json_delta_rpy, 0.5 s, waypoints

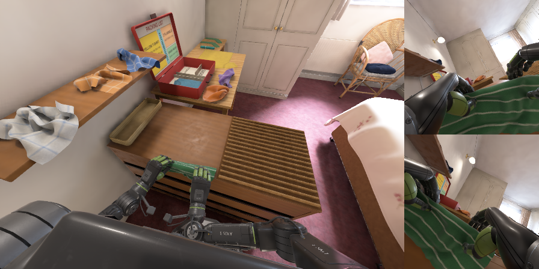R 344 96 714, 81 19 -55, 57 -5 82, 42, tips 15 18 124, 21 75 125, 4 75 125, -13 76 121, -27 78 109. L 360 225 729, 74 -39 -55, -58 6 -81, 0, tips 16 -43 122, 21 -59 125, 4 -55 124, -12 -62 120, -28 -61 109. Base. Head 12 50. Camera 95 18 1309, 63 13 -77, 21 -98 0

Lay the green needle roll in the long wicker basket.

{"right": {"position": {"x": 2.7, "y": 14.0, "z": -4.3}, "rotation": {"roll": 1.0, "pitch": -0.1, "yaw": 1.6}, "grip": 0.55, "thumb": {"thumb_x": -0.1, "thumb_y": -6.0, "thumb_z": 0.0}, "index": {"index_x": 0.0, "index_y": 5.1, "index_z": 0.0}, "middle": {"middle_x": 0.0, "middle_y": 5.2, "middle_z": 0.0}, "ring": {"ring_x": 0.0, "ring_y": 5.2, "ring_z": 0.0}, "little": {"little_x": 0.0, "little_y": 5.4, "little_z": 0.0}}, "left": {"position": {"x": -0.1, "y": 0.1, "z": 0.1}, "thumb": {"thumb_x": 2.5, "thumb_y": -16.0, "thumb_z": -7.6}, "index": {"index_x": -0.3, "index_y": 12.6, "index_z": -4.3}, "middle": {"middle_x": 0.1, "middle_y": 2.9, "middle_z": -1.2}, "ring": {"ring_x": 0.0, "ring_y": -0.5, "ring_z": -0.1}, "little": {"little_x": 0.2, "little_y": 0.8, "little_z": 0.5}}, "head": {"pan": -0.1, "tilt": 0.0}}
